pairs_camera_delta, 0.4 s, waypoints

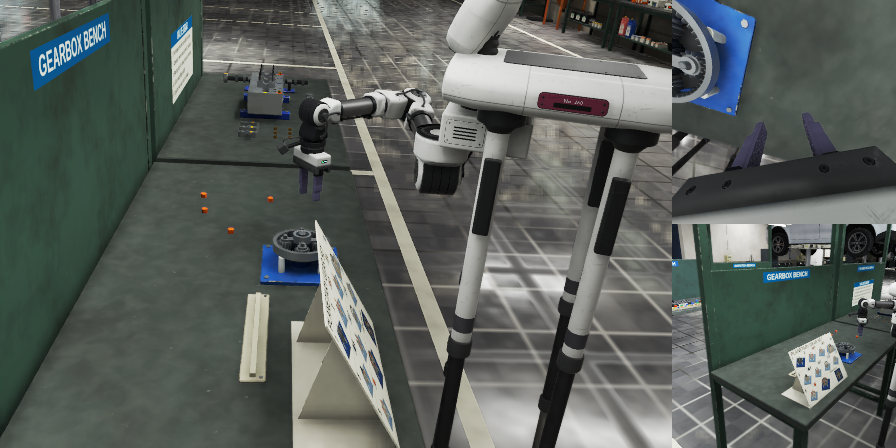R -72 -85 1797, -7 91 40, -60 -36 71, 51. Base. Camera 786, 7 -91 -41

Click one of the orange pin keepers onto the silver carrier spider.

position x=+0 y=+0 z=+0 | base forward=+14 left=-58 turn_left=+0.1
